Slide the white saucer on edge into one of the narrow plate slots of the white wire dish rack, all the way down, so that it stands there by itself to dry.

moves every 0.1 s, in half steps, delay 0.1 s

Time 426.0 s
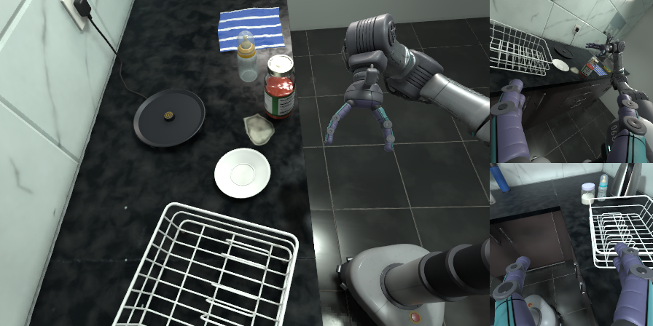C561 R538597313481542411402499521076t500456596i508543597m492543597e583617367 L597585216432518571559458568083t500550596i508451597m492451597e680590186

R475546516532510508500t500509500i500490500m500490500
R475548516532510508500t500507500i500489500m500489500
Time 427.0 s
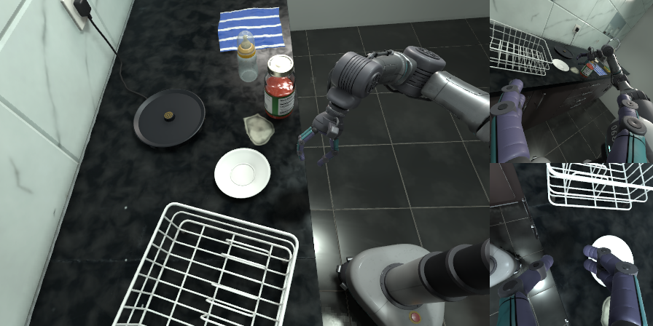C561 R523624322458579456410468529026t500478596i508516597m492516597e583615367 L597585216432518571559458568083t500550596i508451597m492451597e680590186

R475548516532510508500t500505500
R475548513532510508500t500503499i500498500m500498500
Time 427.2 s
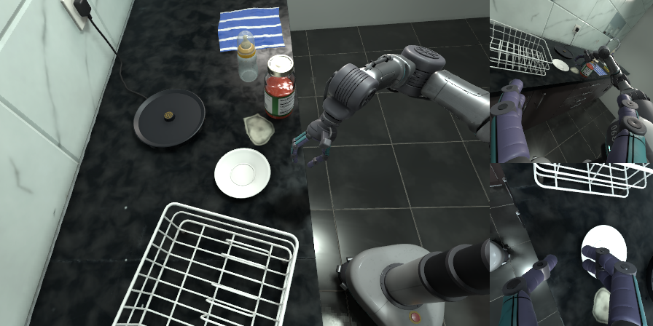C561 R520630324454583468412461528022t500481596i508515596m492515596e583615367 L597585216432518571559458568083t500550596i508451597m492451597e680590186

R475548513533510507500t500509497i500493498m500493498
R475548516533510507500t500501500i500500501m500500501
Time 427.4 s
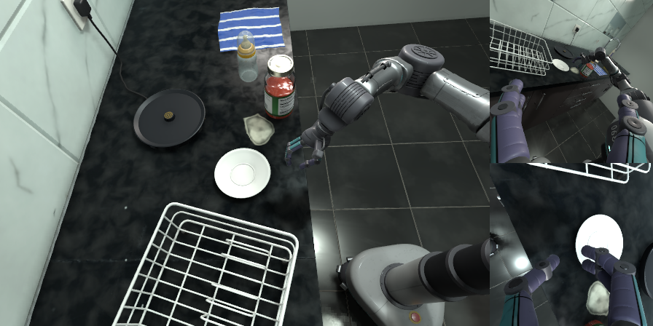C561 R517635325450584480414455526019t500484595i508514596m492514596e582614367 L597585216432518571559458568083t500550596i508451597m492451597e680590186

R475550516533510510500t500505499i500497499m500497499
R474550514533510510500t500498502i500503501m500503501
